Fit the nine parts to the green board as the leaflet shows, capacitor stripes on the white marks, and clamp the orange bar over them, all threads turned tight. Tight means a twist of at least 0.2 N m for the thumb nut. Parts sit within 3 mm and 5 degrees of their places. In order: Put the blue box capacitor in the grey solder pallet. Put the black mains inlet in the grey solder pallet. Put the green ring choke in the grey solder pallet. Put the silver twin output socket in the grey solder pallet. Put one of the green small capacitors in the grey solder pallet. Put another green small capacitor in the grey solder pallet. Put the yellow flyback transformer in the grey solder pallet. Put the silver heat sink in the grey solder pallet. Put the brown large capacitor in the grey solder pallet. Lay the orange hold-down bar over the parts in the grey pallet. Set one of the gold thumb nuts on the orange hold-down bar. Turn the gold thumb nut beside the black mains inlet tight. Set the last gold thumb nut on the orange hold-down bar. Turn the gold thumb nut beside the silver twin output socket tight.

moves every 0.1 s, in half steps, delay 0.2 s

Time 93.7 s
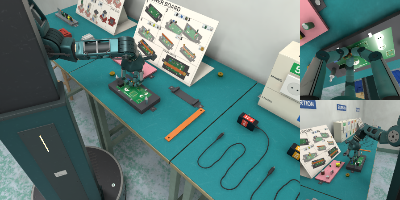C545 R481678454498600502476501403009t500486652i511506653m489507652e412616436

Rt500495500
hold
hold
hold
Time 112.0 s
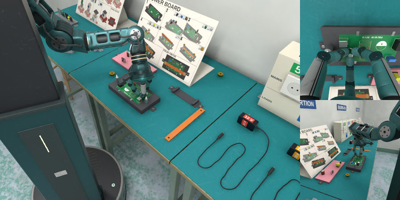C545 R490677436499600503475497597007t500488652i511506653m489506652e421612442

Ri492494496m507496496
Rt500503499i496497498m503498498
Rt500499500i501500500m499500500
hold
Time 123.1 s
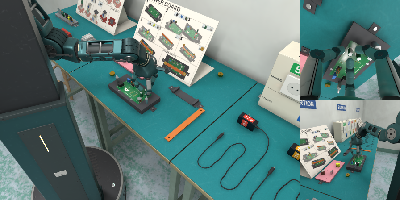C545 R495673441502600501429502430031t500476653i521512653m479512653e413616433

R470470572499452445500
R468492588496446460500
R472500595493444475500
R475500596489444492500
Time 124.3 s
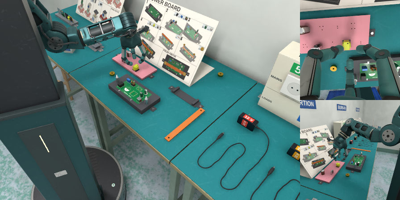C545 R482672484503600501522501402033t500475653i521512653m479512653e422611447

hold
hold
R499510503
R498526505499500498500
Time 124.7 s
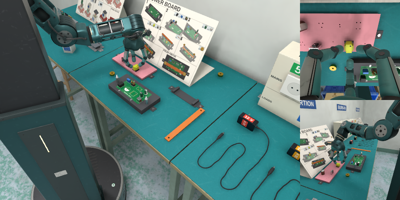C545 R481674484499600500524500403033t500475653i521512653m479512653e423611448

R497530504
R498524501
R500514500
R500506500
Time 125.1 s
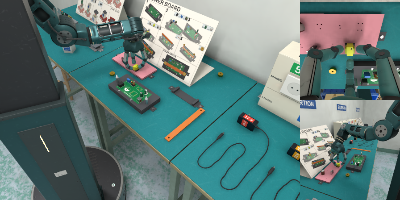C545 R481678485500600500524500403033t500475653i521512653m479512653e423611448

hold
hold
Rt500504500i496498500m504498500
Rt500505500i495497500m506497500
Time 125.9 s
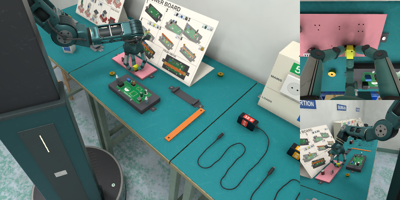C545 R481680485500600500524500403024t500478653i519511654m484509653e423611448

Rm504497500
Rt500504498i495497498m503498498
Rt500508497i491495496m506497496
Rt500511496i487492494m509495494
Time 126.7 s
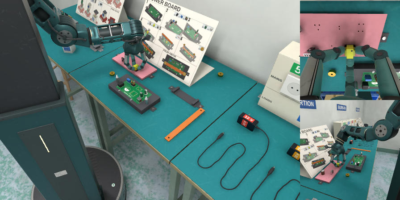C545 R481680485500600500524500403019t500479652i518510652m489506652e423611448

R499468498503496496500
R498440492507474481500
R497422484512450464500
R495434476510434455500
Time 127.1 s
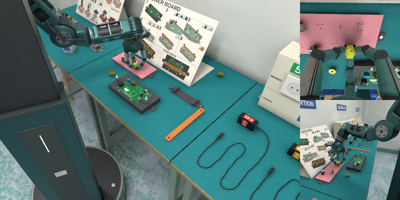C545 R481673485506600503531501405019t500479652i518510652m489506652e420612447

R494460468502426453500
R497482461491424453500
R498496459482428453500
R500502458475430452500
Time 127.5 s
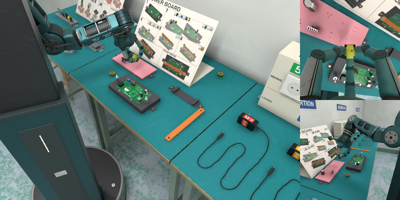C545 R481663478534593515572485432019t500479652i518510652m489506652e411617442

R499502456469432453500
R498500454462434456500i489492494
R498500454455434461500i489492494
R500500453447434467500i489492494
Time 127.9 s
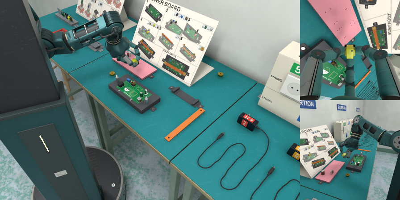C545 R482663469555581520583448479019t500479652i518510652m489506652e401619440

R502500453442436476500i489492494
R502500453440438486500i490492495
R503500454439438498500i490492495
R504498456440436508500i490492495
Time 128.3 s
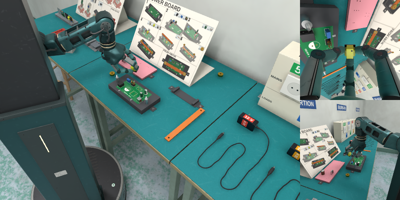C545 R482663459561578516568438540019t500479652i518510652m489506652e396620439

R506498457441434517500i490492494
R505498460448434525500i490492494
R506498462453432531500i490492494
R505504464462428536500i490492495
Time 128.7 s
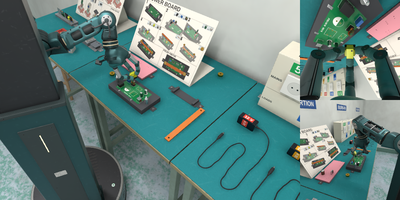C545 R482663449546589508541471586019t500479652i518510652m489506652e401619441

R507514468469426541500i490492495
R506530475477428546500i490492495
R505540482485436547500i490491495
R501530488491460533500i490491495
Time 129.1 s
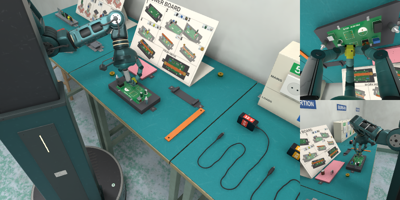C545 R482666442514599503494498600019t500479652i518510652m489506652e410617442

Ri490491495
R498500501i490491495m508496496
Ri490491495
Ri490491495
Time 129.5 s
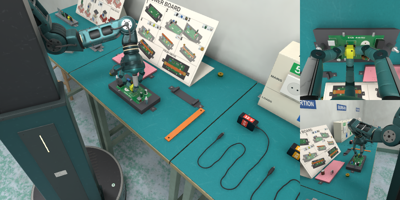C545 R482670441499600500477500597019t500479652i518510652m489506652e414615443

Ri490491495m508496496
R501508502498500501500i490491495m508496496
R501522506495500503500i490491494m508496496
R502526508495500503500i490491494m508496496
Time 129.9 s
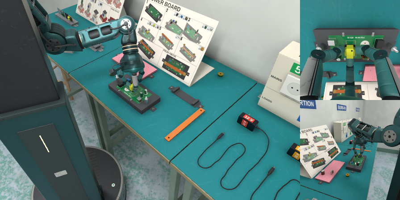C545 R482671441499600500477500597019t500479652i518510652m489506652e414615443

R501522506i490491494m508496496
R498516501i490491495m508496496
R499512498i490491495m507496496
R499510498i490491495
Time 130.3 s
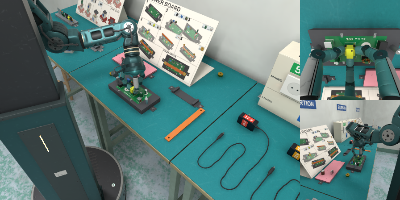C545 R482675442498600497477502597019t500479652i518510652m489506652e416615444

R500508500i490491494
R501506502i490491494
Ri490491495
Ri491491495
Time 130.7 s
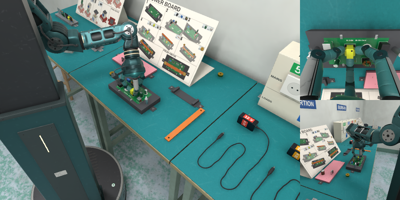C545 R482677442498600497477502597019t500479652i518510652m489506651e416615444

Ri490491495
Ri490491495
Rt500505498i495495497m503498498
Rt500499500i499500500m500500501
Ri501500500m499500500
Rt500499500i501501500m499501500
Rt500498500i502501500m498501500
Rt500497500i502501500m497502500
Rt500492500i507504500m489506500
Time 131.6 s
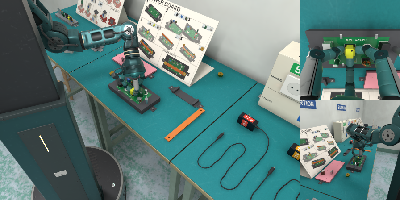C545 R482677442498600497477502597022t500477653i519511652m488507652e416615444

Rt500494500i505503500m489506500
Rt500497500i503502500m491505501
Rm495503501
Rt500501500
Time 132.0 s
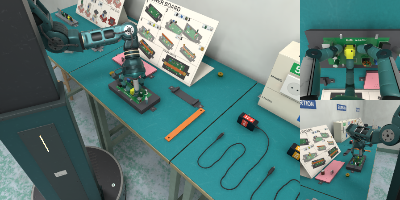C545 R482677442498600497477502597038t500470653i525514652m479512652e416615444

hold
hold
R499484498
R498466501500504496500
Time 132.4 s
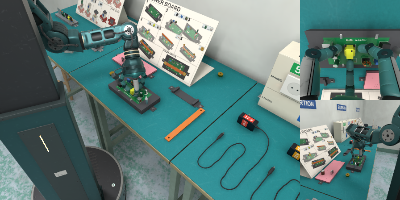C545 R482677442498600497477502597040t500471653i525514652m475514653e416615444

R494448507504526476500
R489438519512550455500
R485448529520564449500
R482466537528570451500
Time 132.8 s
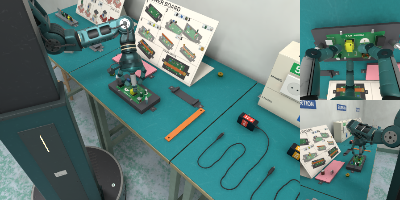C545 R482668444515599500495501600040t500471653i525514652m475514653e409617443

R484486545537570456500
R485498549546566463500
R485502553555564472500
R483500557559564481500
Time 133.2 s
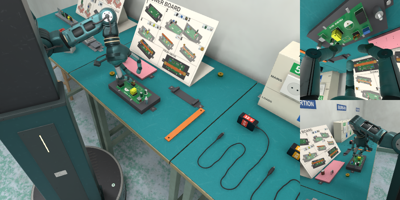C545 R479663453548587508539471587040t500471653i525514652m475514653e398620441

R482500560561562493500
R483500563564562505500
R486500564563562517500
R486500564561562526500
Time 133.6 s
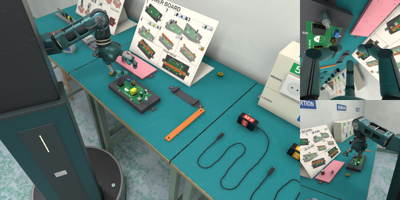C545 R476663466560578518567438542040t500471653i525514652m475514653e393621439

R489498565553562537500
R489498565547562544500
R489498565539564550500
R488498563533568551500
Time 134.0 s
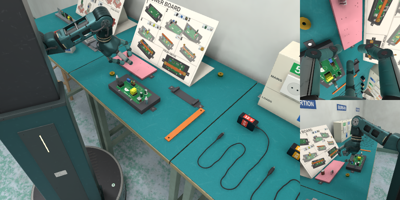C545 R473663480551583523586452483040t500471653i525514652m475514653e398620441

R490496562524570551500
R491500560517572550500
R492506557509576547500
R491518551501578544500
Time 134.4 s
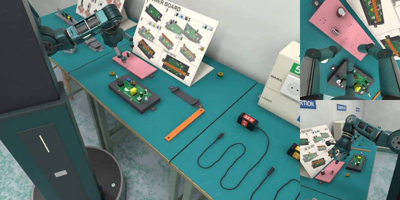C545 R469663493529594518575490434040t500471653i525514652m475514653e406618445

R492542544490578545500
R496560533484570541500
R500544518488544526500
R500518504
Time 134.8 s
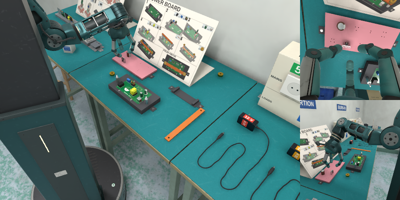C545 R467671501503600503531502405040t500471653i525514652m475514653e413615451

hold
hold
R502500499499500498500
R502500499
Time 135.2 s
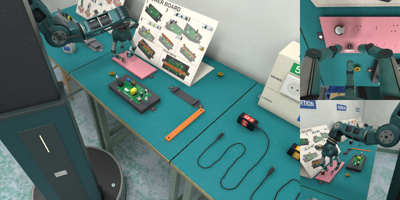C545 R467673502499600501523501403040t500471653i525514652m475514653e414614452

R501502502t500505500i496498500m505497500
R500508504
R500512504499500498500t500505500i496498500
R499514503t500505500i496498500m504497500
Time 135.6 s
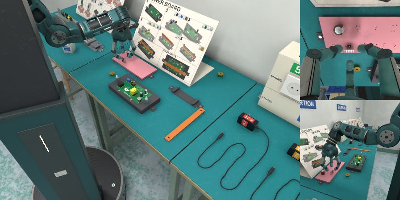C545 R467674502500600500523500403034t500475653i522513652m478512653e414614452

R498514501t500504500i496498500
R500516500t500503499i497498499m504498499
R500516500t500506498i493496497m508495497
R500516500t500501500i499499500m501500500
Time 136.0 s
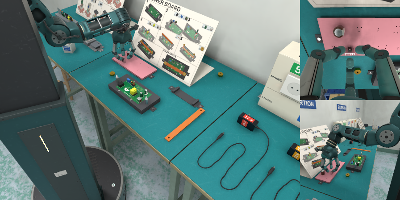C545 R467677503501600500523500403024t500480652i518511652m482510653e414614453

R500512500t500499501
R500506500
hold
hold
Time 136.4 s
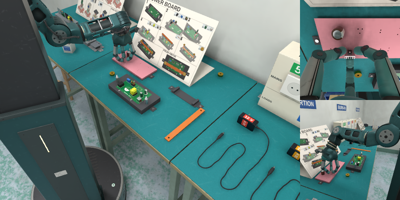C545 R467679503501600500523500403021t500481652i517510652m484509652e414614453

Rt500503500i498499500m502499500
Rt500505500i496498500m504498500
Rt500505500
Rt500505500i496498500m504497500
Rt500505500i496498500m505497500
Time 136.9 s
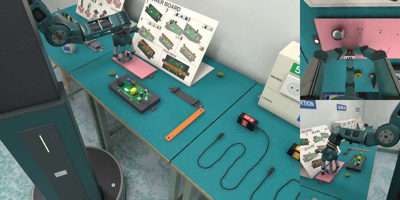C545 R467679503501600500523500403015t500485653i514508652m486508653e414614453

Rt500500499i496498500m500500499
Rt500502499i499500500m503498499
Rt500506497i496497497m507496496
Rt500509496i492495495m512493494
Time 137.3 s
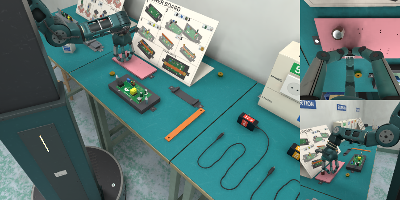C545 R467679503501600500523500403012t500486653i512507653m486508653e414614453

Rt500507497i493496496m510494495
hold
hold
R500486500
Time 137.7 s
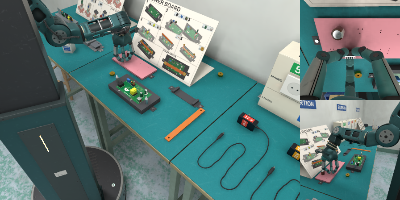C545 R467679503501600500523500403010t500487652i511507652m487507653e414614453

R502468499501496497500
R501442493508476485500
R502424481516452473500
R505434469516436464500
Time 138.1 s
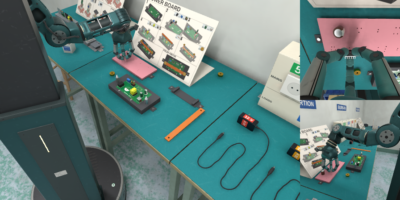C545 R467673502505600502530501405010t500487652i511507652m488507653e412615451

R508456461511430462500t500508496i492495495m511493494
R513480456501428460500t500509496i490495494m512493493
R515494453495428456500m513492493
R516502450488432455500
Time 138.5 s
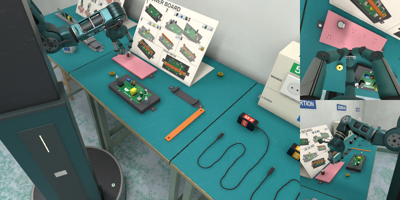C545 R470663495527594518571493430009t500488652i511506652m488507653e407617446

R515502448481434456500t500507497i492496496m511493494
R515502447474436455500t500508496i491495495
R516500446469438453500t500509496m512492493
R516502446463442455500m512492493
